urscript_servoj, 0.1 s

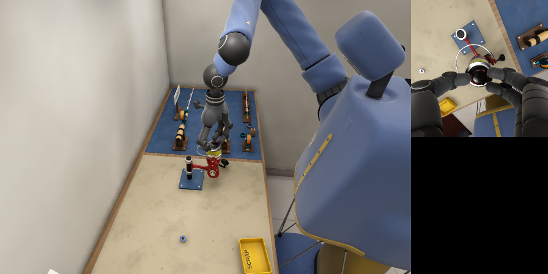R joints 136 19 -106 130 -61 33 -45, 493 30 200, -1 -1 -100, -38 -92 1, 28, tips 0 -27 159, 15 23 161, -15 23 161. Torso joints 512. Camera 327 718 781, 22 -76 -61, -96 -28 0
servoj([2.3751, 0.3317, -1.8581, 2.2604, -1.0653, 0.5809, -0.7832])
rq_move(209)
set_thumb([0.000, -0.027, 0.159])
set_index([0.015, 0.023, 0.161])
set_middle([-0.015, 0.023, 0.161])
set_torso([0.512])

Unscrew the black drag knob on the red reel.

servoj([2.3858, 0.3314, -1.8780, 2.2594, -1.0411, 0.5800, -1.2030])
rq_move(233)
set_thumb([0.000, -0.009, 0.149])
set_index([0.015, 0.006, 0.153])
set_middle([-0.015, 0.006, 0.152])
